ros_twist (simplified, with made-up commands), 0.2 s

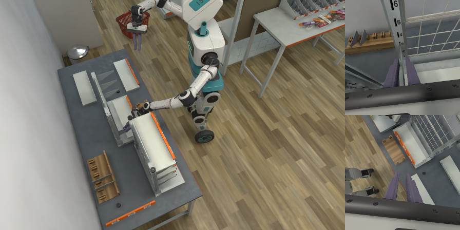R 523 -25 496, 13 32 -94, 92 -40 -1, 20. L 695 418 159, 74 20 -64, 26 -97 0, 18. Base. Camera 499 1343 1709, -9 -53 -84, -99 17 -1

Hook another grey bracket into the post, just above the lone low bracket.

right_twist: {linear: {x: 0.000, y: 0.000, z: 0.000}, angular: {x: 0.00, y: 0.00, z: 0.00}}
right_gripper: {position: 0.020}
left_twist: {linear: {x: 0.000, y: 0.000, z: 0.000}, angular: {x: 0.00, y: 0.00, z: 0.00}}
left_gripper: {position: 0.018}
cmd_vel: {linear: {x: 0.000, y: 0.000}, angular: {z: 0.00}}
